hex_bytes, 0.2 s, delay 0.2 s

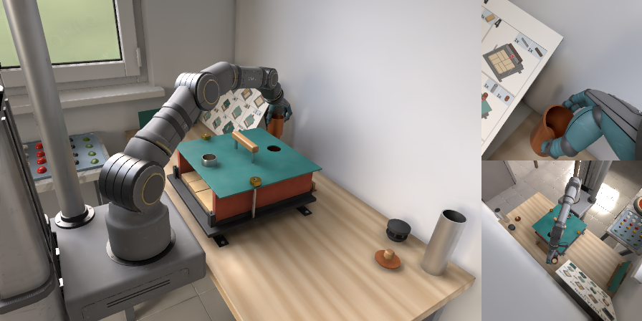R 145 439 1123, -14 96 22, 86 0 51, 51, tips 12 8 104, 18 71 105, 3 71 105. Base. Camera 601, 2 48 88, 100 -4 0

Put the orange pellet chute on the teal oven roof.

6657556DB75B805A5D8D5800800800800800800800800800800800800
